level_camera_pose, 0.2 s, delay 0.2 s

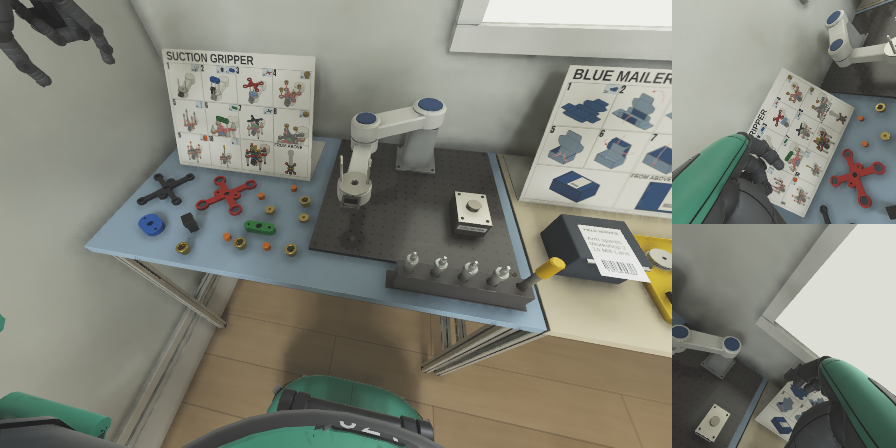R 289 -16 289, 1 100 0, 19 0 98, 96, tips 15 -12 123, 21 106 124, 4 106 125, -13 107 122, -28 104 102. L -374 134 393, -14 98 12, -62 1 -78, 47, tips 15 -4 124, 15 -89 125, 6 -44 74, -10 -40 66, -21 -39 59. Base. Head 11 45. Camera 482, -2 80 60, 100 3 0
R572496322501600500519500598096t500500500i500500500m500500500r500500500l500500500 L406533348486598512438501422047t500500500i500500500m500500500r500500500l500500500 B500500500 E500500

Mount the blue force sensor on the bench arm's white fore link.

L392554346483597515437501423047r500501499
